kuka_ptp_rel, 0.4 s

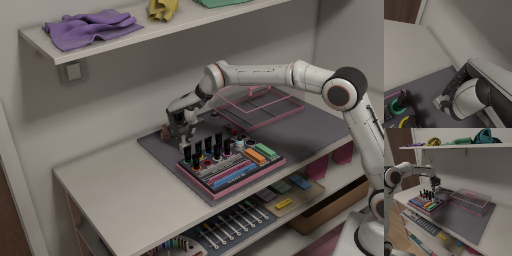R joints 5 25 78 -2 47 -28, 786 -18 74, 0 0 -100, 100 10 0, 2, tips 20 47 176, 25 80 179, 9 62 95, -14 58 84, -30 58 76. Torso joints 297. Base. Camera 47 1097 931, 45 -72 -52, -86 -51 -5

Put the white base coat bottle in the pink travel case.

PTP_REL {A1 -0.02, A2 -0.34, A3 -1.13, A4 -0.80, A5 1.72, A6 -0.08}
GRIP(0.0)
SET_thumb({thumb_x 1.1, thumb_y 0.3, thumb_z 0.0})
SET_middle({middle_x 0.0, middle_y 0.5, middle_z -2.4})
SET_ring({ring_x -0.2, ring_y 1.3, ring_z -2.1})
SET_little({little_x -0.4, little_y 0.8, little_z -2.0})
